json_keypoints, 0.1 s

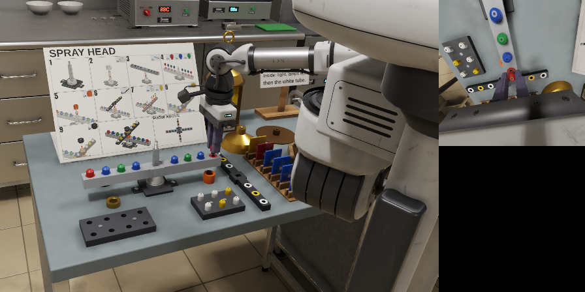R 657 -231 93, 0 1 -100, 92 -38 -1, 15. Base. Camera 45 507 590, 56 -69 -46, -75 -66 9
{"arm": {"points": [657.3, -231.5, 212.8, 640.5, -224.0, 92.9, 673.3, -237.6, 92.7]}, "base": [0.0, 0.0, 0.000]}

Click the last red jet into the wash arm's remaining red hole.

{"arm": {"points": [656.0, -231.2, 204.9, 646.1, -226.5, 84.9, 665.0, -234.3, 84.8]}, "base": [-0.2, 0.0, 0.000]}
